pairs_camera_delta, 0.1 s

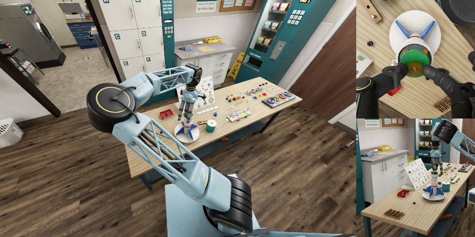R 75 -62 852, -1 68 73, -39 67 -63, 22, tips 0 -25 176, 30 94 176, 0 21 178, -30 101 174. Base. Camera 877, 0 -68 -74

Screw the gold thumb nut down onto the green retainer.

position x=+0 y=+0 z=+0 rotation rx=+0.1 ry=+5.1 rz=+5.5 grip=+1 thumb thumb_x=+0 thumb_y=-1 thumb_z=+0 index index_x=+0 index_y=+0 index_z=+0 middle middle_x=+0 middle_y=+0 middle_z=-1 ring ring_x=+0 ring_y=+0 ring_z=+0 | base forward=+0 left=+0 turn_left=+0.0
